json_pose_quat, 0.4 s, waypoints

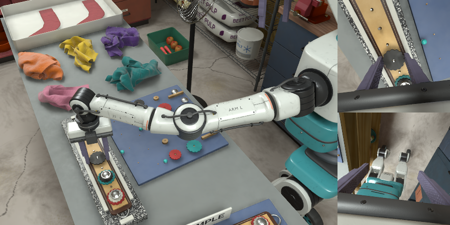R 425 -85 280, -29 12 -95, -2 -99 -12, 128. L 378 739 50, 0 0 -100, -33 -94 0, 55. Base. Camera -301 909 923, 59 -40 -71, -56 -83 0
{"right": {"position": [0.425, -0.085, 0.280], "rotation": [0.061, -0.987, 0.000, 0.148], "gripper": 0.128}, "left": {"position": [0.378, 0.739, 0.050], "rotation": [0.001, -0.986, 0.169, 0.000], "gripper": 0.055}, "base": [0.000, 0.000, 0.000]}

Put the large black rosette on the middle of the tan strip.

{"left": {"position": [0.378, 0.739, 0.051], "gripper": 0.065}}
